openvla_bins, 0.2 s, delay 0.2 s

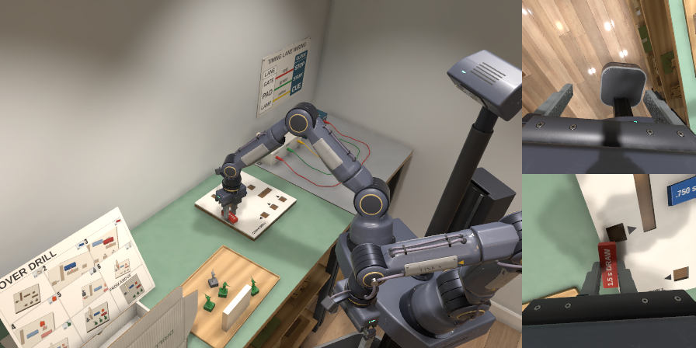R -119 149 1737, -9 80 59, 75 -34 57, 24. L 202 366 1076, -9 80 60, -42 -58 70, 110. Base. Camera 1236, 10 -80 -60

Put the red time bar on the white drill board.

150 110 153 123 169 159 0 128 128 128 128 128 128 255 128 128 128
